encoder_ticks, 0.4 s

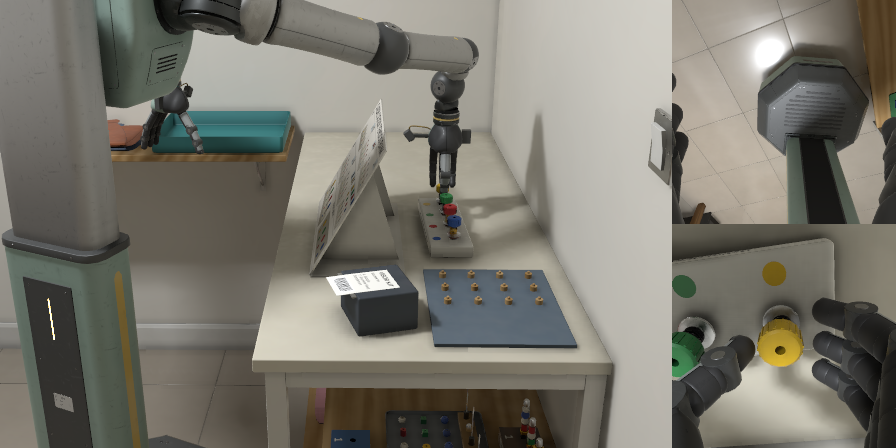R joints 63 40 -56 35 -81 -24 54, 609 -481 78, 0 0 -100, 92 38 0, 38, tips 0 -28 145, 23 26 146, 0 27 147, -23 26 147. L joints 95 36 -116 113 -67 -5 -105, 454 171 137, 0 0 -100, 0 -100 0, 126, tips 0 76 145, 23 -74 147, 0 -74 147, -23 -74 147. Torso joints 833. Base. Camera -1171 -1075 721, 83 41 -37, 44 -90 -1
2766,2503,1409,2445,1124,1775,2667,38,0,-28,145,23,26,146,0,27,147,-23,26,147,3128,2457,729,3331,1284,1990,852,126,0,76,145,23,-74,147,0,-74,147,-23,-74,147,833,0,0,2048

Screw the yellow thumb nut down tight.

2791,2518,1309,2476,1141,1850,2152,33,0,-26,144,23,26,146,0,25,147,-23,25,147,3128,2457,729,3331,1284,1990,852,126,0,76,145,23,-74,147,0,-74,147,-23,-74,147,833,0,0,2048
